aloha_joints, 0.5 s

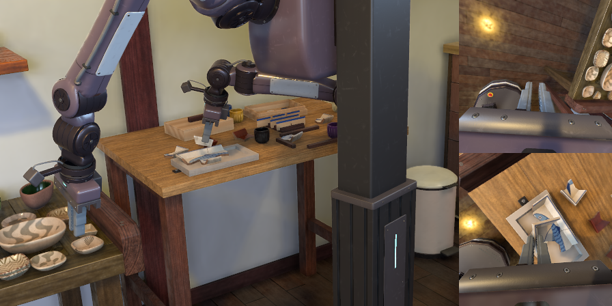R joints 9 6 -31 97 -4 -81 -11, 512 -44 102, 36 4 -93, 69 -69 24, 5. L joints 50 124 -105 113 -22 6 162, 187 562 132, 26 0 -97, 96 -11 26, 11. Torso joints 842. Base. Camera -893 1094 653, 71 -62 -32, -67 -74 -6
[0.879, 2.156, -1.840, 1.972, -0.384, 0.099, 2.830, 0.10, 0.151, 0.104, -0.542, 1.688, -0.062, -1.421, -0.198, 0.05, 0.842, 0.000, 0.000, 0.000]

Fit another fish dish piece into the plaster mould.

[0.879, 2.156, -1.839, 1.972, -0.384, 0.099, 2.831, 0.10, 0.254, 0.187, -0.745, 1.622, -0.139, -1.361, -0.281, 0.00, 0.842, 0.000, 0.000, 0.000]
